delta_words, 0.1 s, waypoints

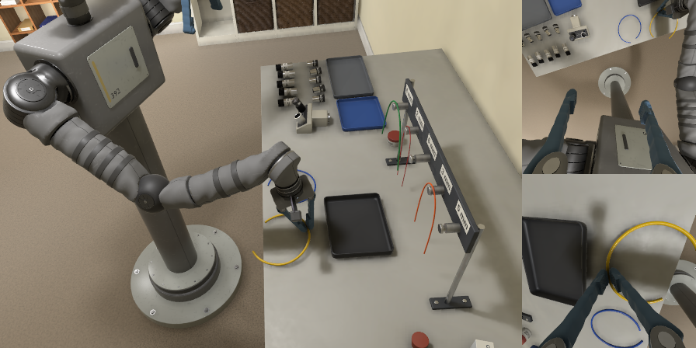R 25 918 688, 22 98 0, -94 21 -27, 3. L -204 477 1055, 0 100 0, -44 0 -90, 124. Camera 1752, -8 71 70, 99 11 0

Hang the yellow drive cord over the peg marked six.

R left 2 up 35 tipright 18 close 3 L right 0 tipaway 0
